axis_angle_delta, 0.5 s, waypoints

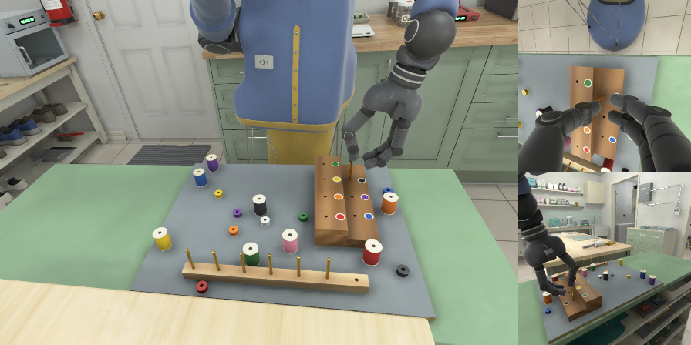R 487 285 110, 6 -30 -95, -17 94 -31, 12, tips 0 -18 176, 15 17 178, -15 17 178. Camera 1080 272 509, -73 -30 -61, -32 94 -9

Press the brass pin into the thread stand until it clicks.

position: 0.5 -0.1 2.0; rotation: 0.94 0.32 0.04 0.7; gripper: 1.3; thumb: 0.0 -0.1 0.0; index: 0.0 0.0 0.0; middle: 0.0 0.0 0.0
